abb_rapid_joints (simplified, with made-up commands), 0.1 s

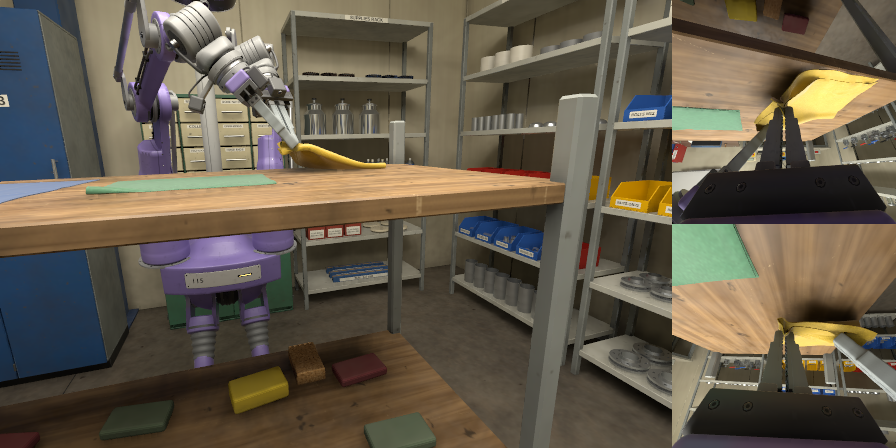R joints -21 19 68 34 64 -67, 506 157 1208, 13 63 -77, -98 21 0, 3. L joints -11 -19 71 -26 52 42, 422 171 1210, 57 21 -79, -35 94 0, 3. Torso joints 295. Camera 1154 38 1203, -93 29 -23, 30 95 -2
T_ROB_R: MoveAbsJ [-21.4,18.6,67.8,34.0,63.9,-67.3], v10, fine, tool0;
T_ROB_R: g_MoveTo 3.4;
T_ROB_L: MoveAbsJ [-11.4,-19.4,70.7,-25.7,52.1,41.7], v10, fine, tool0;
T_ROB_L: g_MoveTo 3.2;
Set_torso [294.6];

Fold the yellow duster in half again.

T_ROB_R: MoveAbsJ [-23.6,15.2,62.2,29.6,57.2,-56.7], v300, fine, tool0;
T_ROB_R: g_MoveTo 6.1;
T_ROB_L: MoveAbsJ [-3.9,-20.5,61.4,-12.6,46.5,20.0], v600, fine, tool0;
T_ROB_L: g_MoveTo 5.6;
